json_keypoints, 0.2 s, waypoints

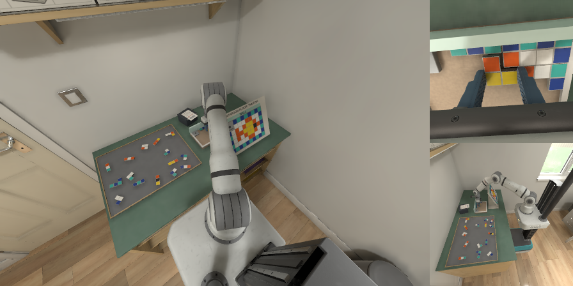R 645 -315 44, -1 0 -100, 1 -100 0, 43. Base. Head -36 51. Camera -14 106 827, 51 -37 -78, -58 -81 0
{"arm": {"points": [645.4, -315.2, 164.5, 644.4, -283.3, 44.6, 644.9, -346.0, 44.3]}, "base": [0.0, 0.0, 0.000], "head": [-0.621, 0.890]}

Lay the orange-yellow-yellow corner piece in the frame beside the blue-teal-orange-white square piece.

{"arm": {"points": [646.6, -316.4, 163.2, 645.6, -286.5, 43.2, 646.7, -346.2, 43.2]}, "base": [-0.1, 0.0, 0.000]}
